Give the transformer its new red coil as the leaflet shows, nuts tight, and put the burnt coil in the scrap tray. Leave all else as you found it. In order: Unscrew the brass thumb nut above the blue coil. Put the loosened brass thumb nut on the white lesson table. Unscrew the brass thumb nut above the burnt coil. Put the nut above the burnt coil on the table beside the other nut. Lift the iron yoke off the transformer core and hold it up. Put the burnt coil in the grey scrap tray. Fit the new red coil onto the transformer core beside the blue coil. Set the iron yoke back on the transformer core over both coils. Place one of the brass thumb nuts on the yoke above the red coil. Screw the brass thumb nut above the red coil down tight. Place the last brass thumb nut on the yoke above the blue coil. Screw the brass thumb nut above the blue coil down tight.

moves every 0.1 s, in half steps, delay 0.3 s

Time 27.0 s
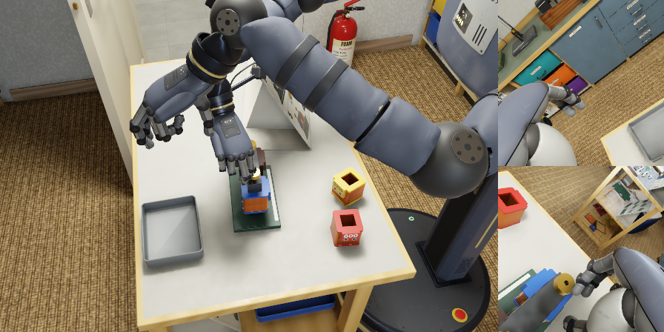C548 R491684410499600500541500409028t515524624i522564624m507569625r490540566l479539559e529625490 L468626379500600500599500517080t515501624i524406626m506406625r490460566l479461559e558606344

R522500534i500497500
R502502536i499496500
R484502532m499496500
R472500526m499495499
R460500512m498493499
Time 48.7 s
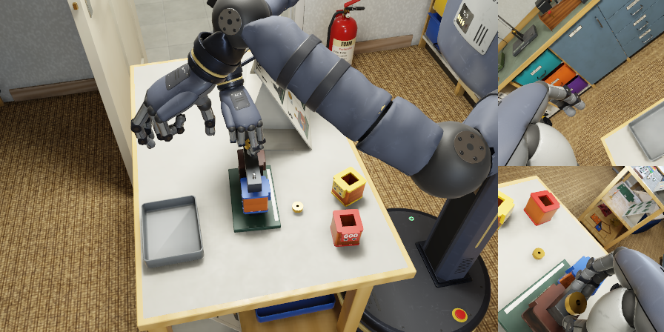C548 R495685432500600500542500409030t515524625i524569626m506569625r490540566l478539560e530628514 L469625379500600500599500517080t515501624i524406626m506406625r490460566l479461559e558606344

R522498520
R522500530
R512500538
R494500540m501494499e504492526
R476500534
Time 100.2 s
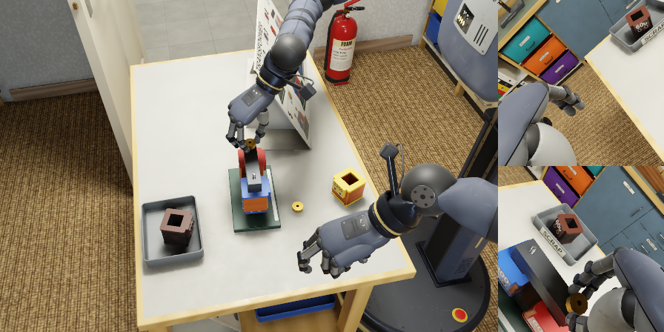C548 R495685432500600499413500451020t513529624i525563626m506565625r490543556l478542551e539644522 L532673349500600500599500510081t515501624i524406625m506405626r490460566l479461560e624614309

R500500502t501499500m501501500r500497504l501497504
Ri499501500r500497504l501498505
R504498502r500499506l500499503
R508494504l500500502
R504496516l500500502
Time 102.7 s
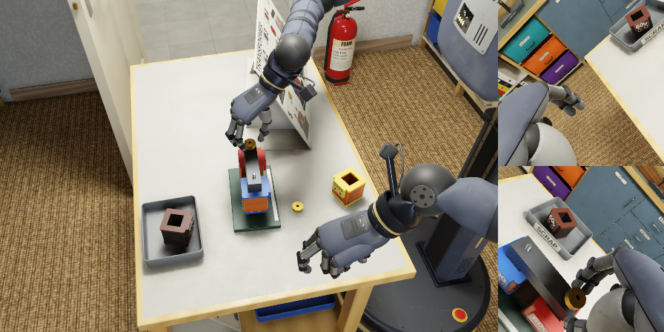C548 R496685434500600500409500458033t515525624i524572626m507573626r490540566l479539560e540645522 L532673349500600500599500510081t515501624i524406625m506405626r490460566l479461560e624614309

R542500510i499492499
R540500488i500491499
R534500466i501494499e494506478
R524502454e490506466
R514502456i501501500e490506462
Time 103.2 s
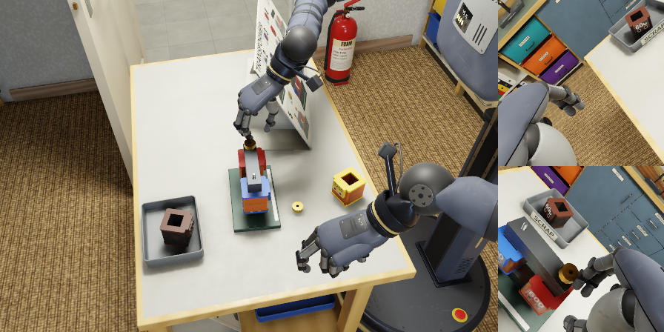C548 R500685441500600500409500459031t515525624i523571626m507569626r490540566l479539560e543646529 L531673349500600500599500510081t515501624i524406625m506405626r490460566l479461560e624614309

R504504456i500503500m501506501
R486504464i500504501m501508502
R470504478m501509502
R460502496m500508502
R462500514m500505501
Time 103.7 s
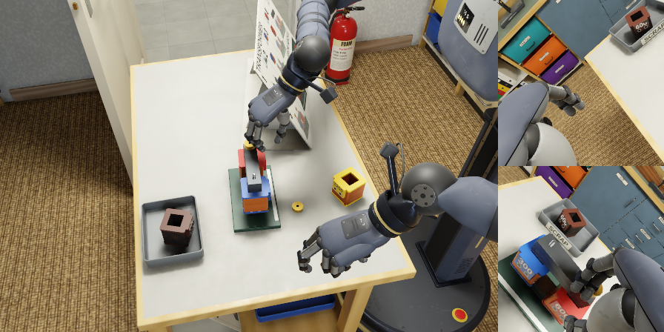C548 R506684430500600500409500458026t515525624i524567625m506564624r490540566l479539560e541647521 L532673349500600500599500510081t515501624i524406625m506405626r490460566l479461560e624614309

R472500530m499502501
R482500538m500498500
R488500538m500496500
R500500536m500496499
R516500534i499496499
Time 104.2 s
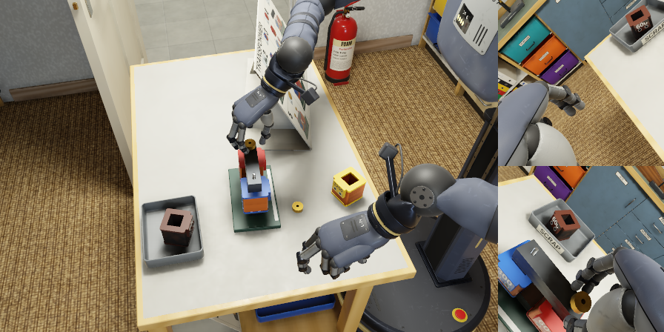C548 R497685432500600500409500458032t515525624i524570626m506574626r490540566l479539560e539646520 L531673349500600500599500510081t515501624i524406625m506405626r490460566l479461560e624614309

R532500522i499495499
R540500508i499492498e508500516
R540500486i500491498
R534500466
R526500456
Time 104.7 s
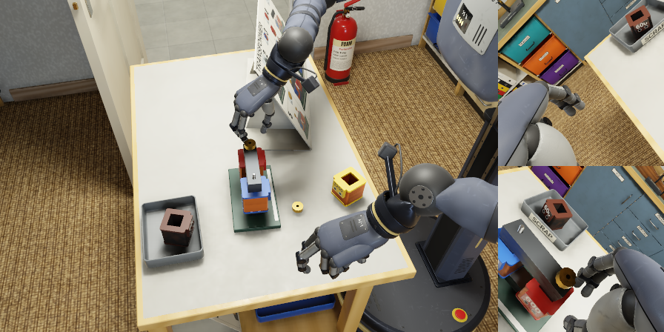C548 R498685440500600500409500459032t515525624i523575626m506569625r490540566l479539560e542645528 L531673349500600500599500510081t515501624i524406625m506405626r490460566l479461560e624614309

R516502456i501502501
R502504456i500503501m501504501
R484504462i500503501m501507502
R470504476m501508503
R460504496m501508503
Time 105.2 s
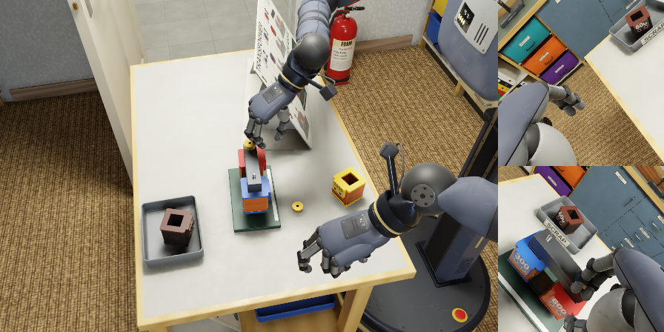C548 R506684434500600500409500459025t515525624i523566624m506564623r490540566l479539560e542647523 L532673349500600500599500510081t515501624i524406625m506405626r490460566l479461560e624614309

R462500516m500505501
R472498530
R482500524m499499500
R486502508m500497499
R492502498m500496499
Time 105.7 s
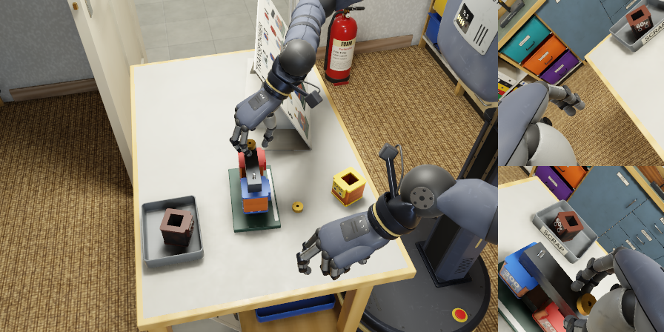C548 R499685429500600500409500458031t515525624i523569625m507573626r490540566l479539560e540646518 L531673348500600500599500510081t515501624i524406625m506405626r490460566l479461560e624614309

R496500496
hold
R500500500
hold
R506500502
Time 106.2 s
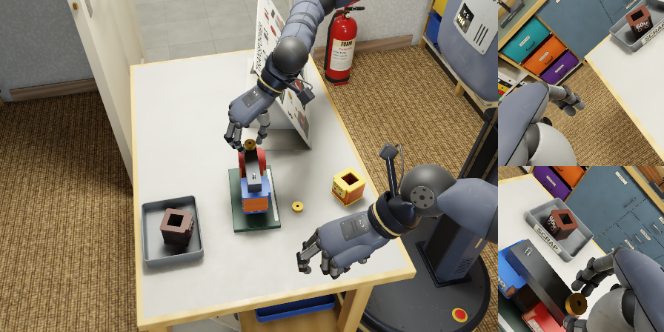C548 R495685432500600500409500458030t515525624i524569625m507570625r490540566l479539560e540646520 L531673348500600500599500510081t515501624i524406625m506405626r490460566l479461560e624614309

R510498504
R506496516e500492518
R496498530
R502500538
R516500538
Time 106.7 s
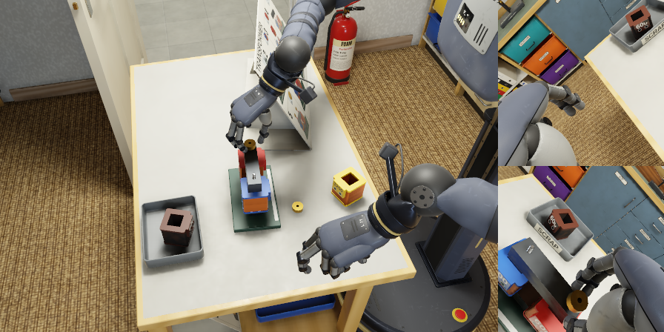C548 R496685433500600500409500458030t515525624i524569625m507570625r490540566l479539560e540646521 L531673348500600500599500510081t515501624i524406625m506405626r490460566l479461560e624614309

R530502526i499494499
R540502508i499491499
R540500486i500491498
R534500466i501493499
R524500456
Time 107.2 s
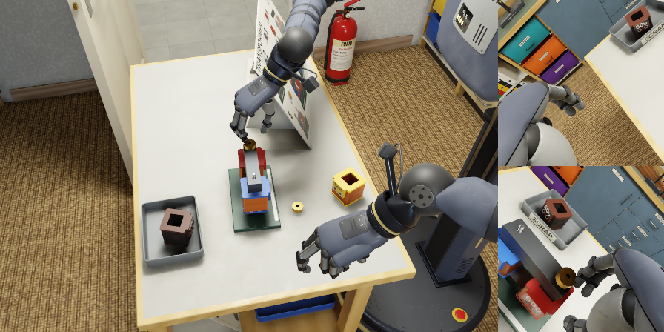C548 R499685441500600500409500459032t515525624i523573626m507570625r490540566l479539560e542645529 L531673349500600500599500510081t515501624i524406625m506405626r490460566l479461560e624614309

R514502456i500502501
R504504456i500504501
R486504464m501506502
R470504478m501507503
R460504496m500508503e488486492
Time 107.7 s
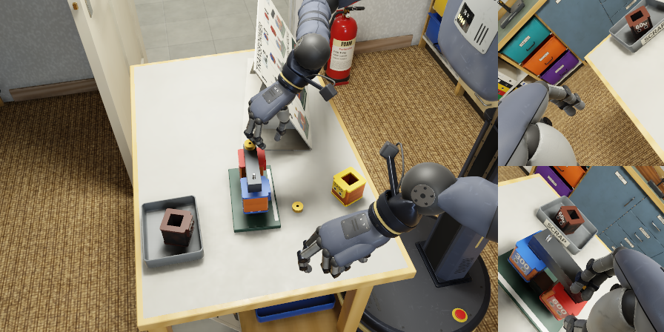C548 R506685432500600500409499459026t515525624i523566625m506564623r490540566l479539560e542648523 L532673349500600500599500510081t515501624i524406625m506405626r490460566l479461560e624614309

R464500514m500503501
R470498532
R480498540
R488500540m499498499
R500500538m500497499
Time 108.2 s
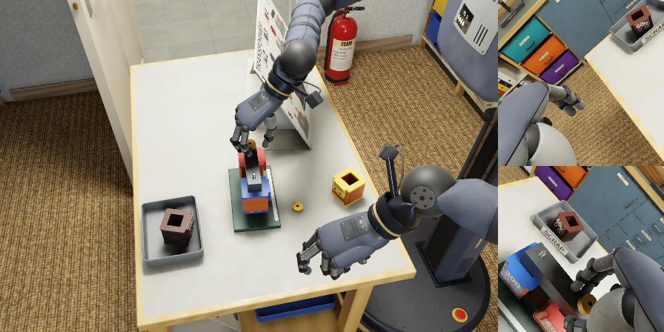C548 R498685430500600500409500458031t515525624i524569626m507573627r490540566l479539560e539646518 L531673348500600500599500510081t515501624i524406625m506405626r490460566l479461560e624614309

R516502534i499496499
R532502524i499494499
R542500508i499492498
R542500486i500491498
R534500466
